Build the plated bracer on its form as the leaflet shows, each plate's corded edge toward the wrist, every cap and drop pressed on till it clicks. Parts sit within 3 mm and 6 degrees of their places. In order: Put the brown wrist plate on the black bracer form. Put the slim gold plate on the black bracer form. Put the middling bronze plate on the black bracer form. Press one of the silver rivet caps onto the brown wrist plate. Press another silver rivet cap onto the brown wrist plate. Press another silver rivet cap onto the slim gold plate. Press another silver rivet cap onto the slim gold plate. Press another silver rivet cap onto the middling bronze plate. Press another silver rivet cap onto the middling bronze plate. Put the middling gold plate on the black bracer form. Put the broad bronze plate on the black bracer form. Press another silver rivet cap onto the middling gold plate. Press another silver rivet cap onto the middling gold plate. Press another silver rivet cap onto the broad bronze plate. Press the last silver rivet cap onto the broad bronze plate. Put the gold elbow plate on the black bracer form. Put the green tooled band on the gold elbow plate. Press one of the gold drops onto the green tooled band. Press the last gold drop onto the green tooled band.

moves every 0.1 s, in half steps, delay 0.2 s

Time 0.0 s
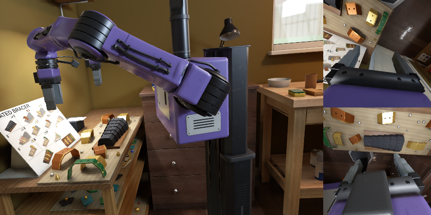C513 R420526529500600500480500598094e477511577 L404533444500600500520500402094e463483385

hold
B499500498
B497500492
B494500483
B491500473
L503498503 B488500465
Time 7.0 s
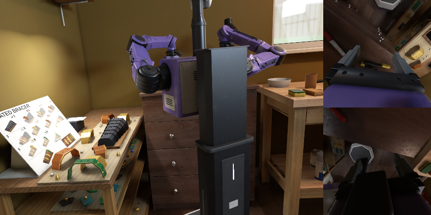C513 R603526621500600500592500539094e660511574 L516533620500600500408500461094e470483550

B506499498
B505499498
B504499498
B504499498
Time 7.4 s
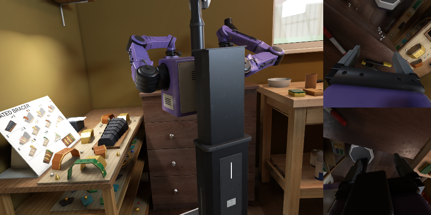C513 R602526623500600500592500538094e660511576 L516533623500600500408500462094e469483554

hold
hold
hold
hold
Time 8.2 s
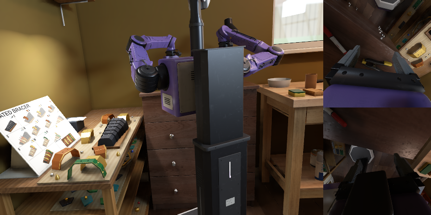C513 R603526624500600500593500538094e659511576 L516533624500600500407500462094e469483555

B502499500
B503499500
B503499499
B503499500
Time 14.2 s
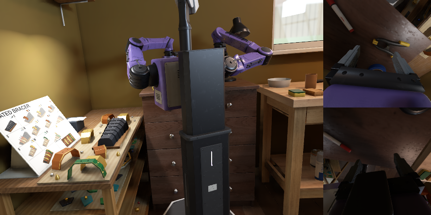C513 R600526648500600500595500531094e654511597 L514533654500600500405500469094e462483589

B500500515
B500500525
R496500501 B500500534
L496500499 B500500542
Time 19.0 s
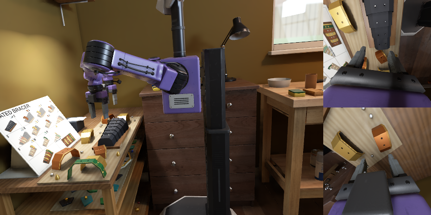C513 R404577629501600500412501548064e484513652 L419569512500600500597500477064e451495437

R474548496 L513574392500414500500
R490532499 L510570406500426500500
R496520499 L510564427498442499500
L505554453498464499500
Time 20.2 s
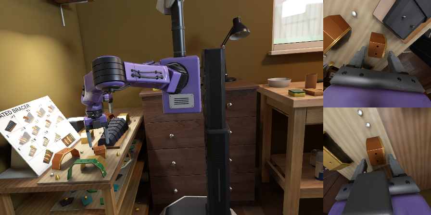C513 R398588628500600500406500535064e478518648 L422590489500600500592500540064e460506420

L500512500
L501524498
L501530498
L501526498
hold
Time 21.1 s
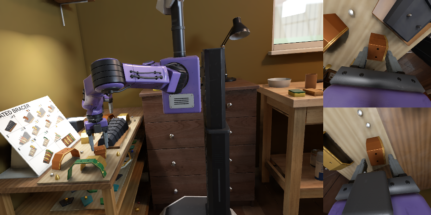C513 R398588628500600500406500535064e478518648 L422595489500600500592500540046e459508421

L500502500502500501493
hold
L500500500
L500494500500500500490
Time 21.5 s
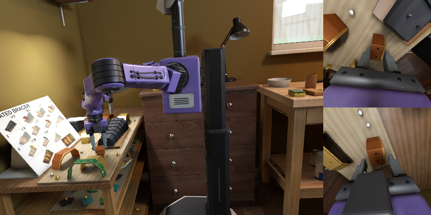C513 R398588628500600500406500535064e478518648 L422595489500600500592500540038e459508421

L500480500
L499454502500504500503
L501456503
L502468501
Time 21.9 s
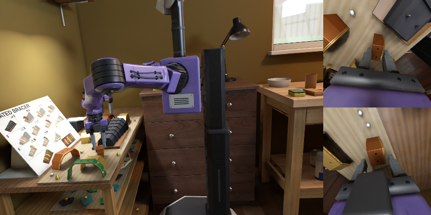C513 R398588628500600500407500535064e478518648 L422592489500600500592500539035e460507420

hold
L500496500
hold
L500500500500500500527
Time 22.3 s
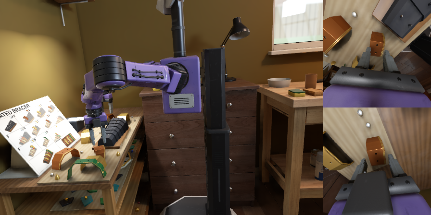C513 R398588628500600500407500535064e478518648 L422588489500600500592500538037e461505420

L500504500500498500500
L502512501
L502522501
L500532500500498500500
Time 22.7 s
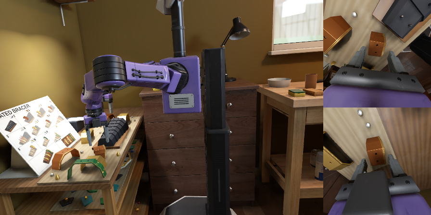C513 R398588628500600500406500535064e478518648 L422589489500600500592500539064e460506420

L500532500
L500528500
L500518500
L500510500
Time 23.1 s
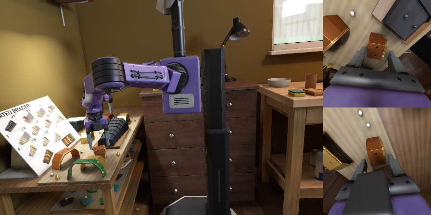C513 R398588628500600500406500535064e478518648 L422594489500600500592500539064e459507421

hold
hold
hold
L500500500500500500473
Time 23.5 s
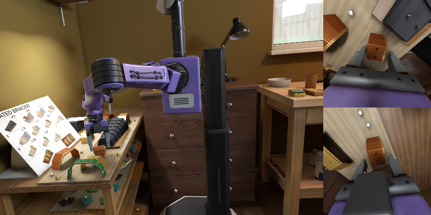C513 R398588628500600500407500535064e478518648 L422595489500600500592500539064e459508421

hold
hold
hold
hold
hold
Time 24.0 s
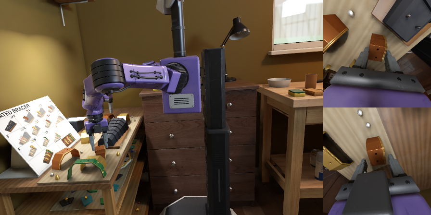C513 R398588628500600500407500535064e478518648 L422595489500600500592500539042e459508421

hold
L500492500
L500476500
L499444502500504500500
L501414504500510500500
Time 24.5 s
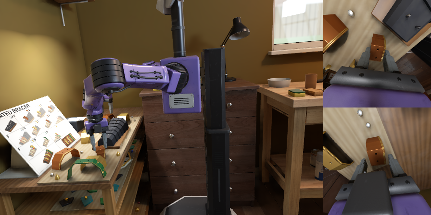C513 R398588628500600500406500535064e478518648 L422594489500600500592500539039e459507421

L503396511500526500500
L504396518500544500500
L504420527498562499500
L504450531498576499500
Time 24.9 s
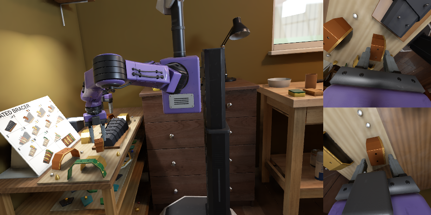C513 R398588628500600500406500535064e478518648 L422582490500600500595500532039e462502420

L503476535499584497500
L502490537501588498500
L504498537501590498500
L504500537500590500500
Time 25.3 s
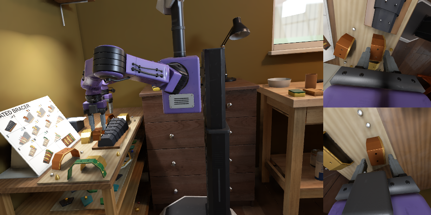C513 R398588628500600500406500535064e478518648 L423573495500600500600500492039e460497424

L504500537500590500500
L504500537500590500500
L504500537500590500500
L504502537502590501500
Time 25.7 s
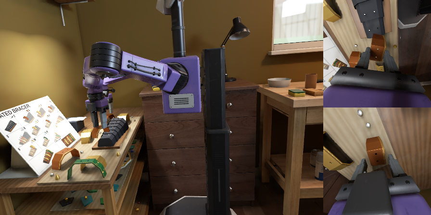C513 R398588628500600500406500535064e478518648 L423573501500600499584499445039e457495429

L504506537502590501500
L504510537502590501500
L504516537500588500500
L503524535500582500500
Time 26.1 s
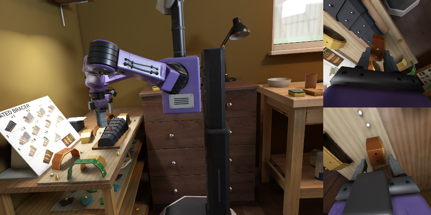C513 R398588628500600500406500535064e478518648 L424574507500600500547500412039e454494433

L503534528500568500500
L504542520500552500500
L503542511500532500500
L500538506
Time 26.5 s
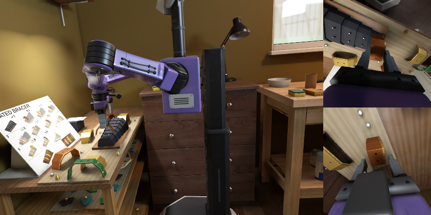C513 R398588628500600500407500535064e478518648 L424578512500600500505500400039e450495438

L499526502
L500518500
hold
hold
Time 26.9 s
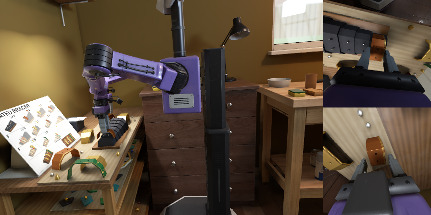C513 R398588628500600500406500535064e478518648 L424583513500600500495500400039e448496440

hold
hold
L500508500499502502500
L500516500
L500520500
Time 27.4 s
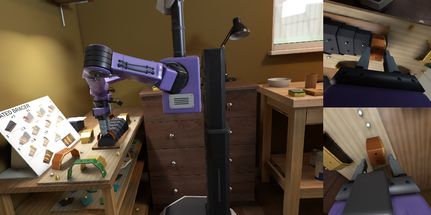C513 R398588628500600500407500535064e478518648 L424584513500600500495500400039e448497440

L500518500
L500514500
L500510500
L500506500
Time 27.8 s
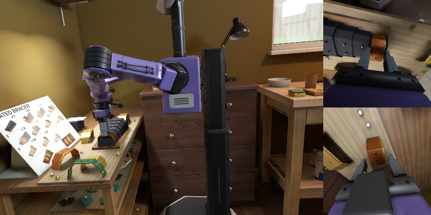C513 R398588628500600500406500535064e478518648 L424587513499600499494499400039e448498441

L500504500500500500515
hold
hold
hold
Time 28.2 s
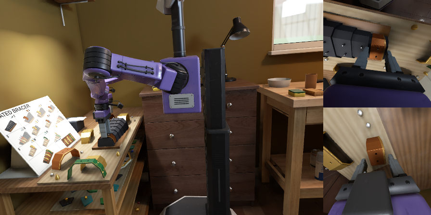C513 R398588628500600500406500535064e478518648 L424588513499600500494499400054e447498441

L502500501
L502494501
L500484500500498500500
L500466494500490500500
L500454487500478500504
L500458475500458500500e520492467
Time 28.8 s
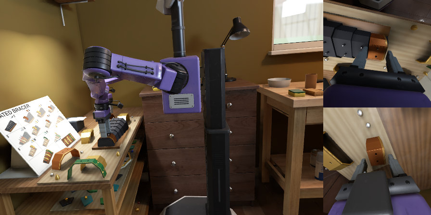C513 R398588628500600500407500535064e478518648 L424587513499600499495499400054e448497440

L498470463500438500500
L497486453500424500500
L496496448500416500500
L497500446500412500500
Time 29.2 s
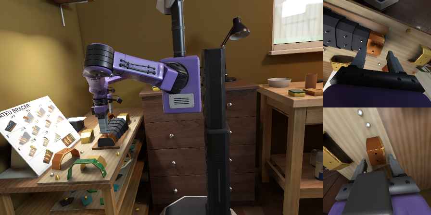C513 R398588628500600500407500535064e478518648 L424581509499600500518500402058e451497434

L499502447500412500500
L499502447500410500500
L497504446500410500500
L497504446500410500500
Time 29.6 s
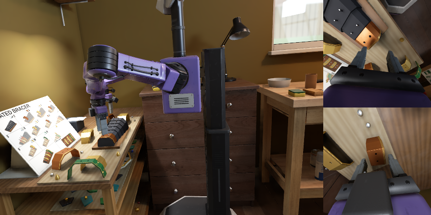C513 R398588628500600500406500535064e478518648 L424581501500600500562500421058e456498427

L498504449500410500500
L498502449500410500500
L498502449500410500500
L497502446500412500500
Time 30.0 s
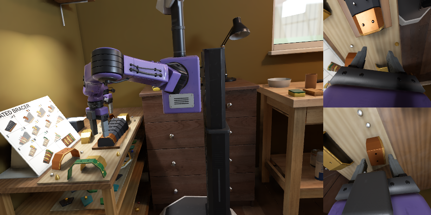C513 R398588628500600500406500535064e478518648 L423581492500600500592500461058e461501421

L497502446500412500500
L497502446501412498500
L497502446500410500500
L499502447498410499500
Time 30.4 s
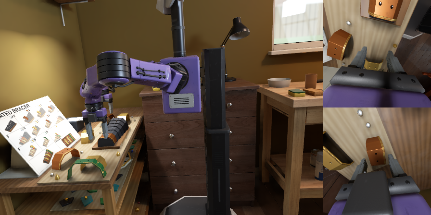C513 R398588628500600500406500535064e478518648 L423582484500600500600500509058e467504415

L499502447498410499500
L496502448498410499500
L496502448500410500500
L496502448500410500500
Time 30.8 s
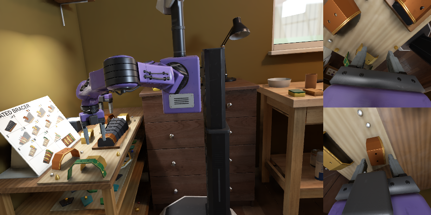C513 R398588628500600500406500535064e478518648 L423582475500600500583500556058e473508410

L499504447500412500500
L496506448500414500500
L498508451500418500500
L497516459498430499500
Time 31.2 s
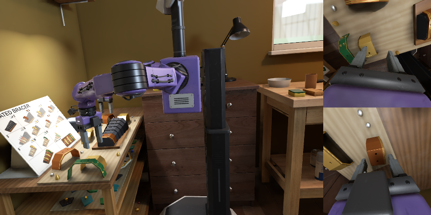C513 R398588628500600500406500535064e478518648 L422582467500600501546499589058e479512406

L499524470498448499500
L500532481498468499500
L499532489
L499526496
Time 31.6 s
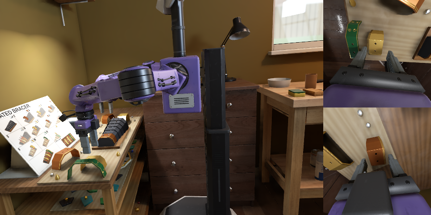C513 R398588628500600500406500535064e478518648 L422585461500600500511500599058e482514404

L501516498
L500508500
hold
hold
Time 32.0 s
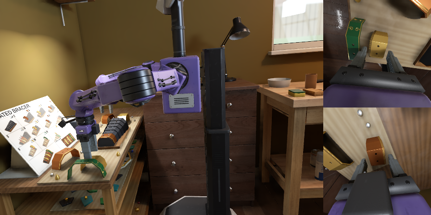C513 R398588628500600500407500535064e478518648 L422589460501600500507500600058e482515404

hold
L502514501
L502526501
L500532500
L500526500
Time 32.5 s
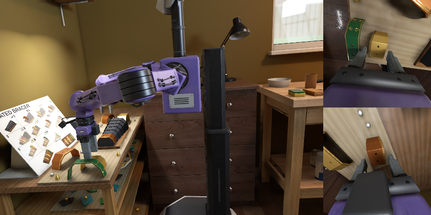C513 R398588628500600500407500535064e478518648 L422590460500600500507500600058e482515404

L500516500
hold
hold
hold
